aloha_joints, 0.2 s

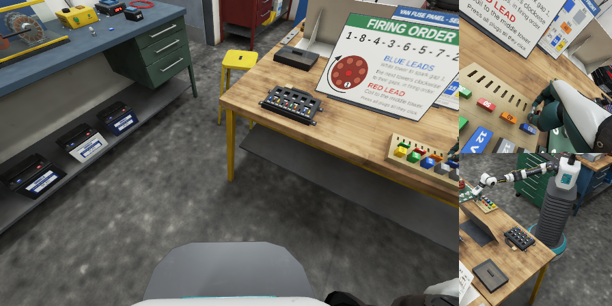R joints 36 61 51 47 -61 2, 438 -764 37, 0 0 -100, 81 -59 0, 5, tips 15 33 124, 15 62 126, 7 44 65, -10 41 58, -21 40 53. Torso joints 301. Base. Camera 101 -7 531, 59 0 -81, -1 -100 0
[0.630, 1.063, 0.884, 0.823, -1.069, 0.035, 0.05, 0.015, 0.033, 0.124, 0.015, 0.062, 0.126, 0.007, 0.044, 0.065, -0.010, 0.041, 0.058, -0.021, 0.040, 0.053, 0.301, 0.000, 0.000, 0.000]

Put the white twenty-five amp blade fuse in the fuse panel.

[0.628, 1.072, 0.900, 0.826, -1.083, 0.044, 0.00, 0.017, 0.046, 0.120, 0.017, 0.048, 0.121, 0.007, 0.045, 0.063, -0.010, 0.041, 0.056, -0.021, 0.041, 0.051, 0.301, 0.000, 0.000, 0.000]
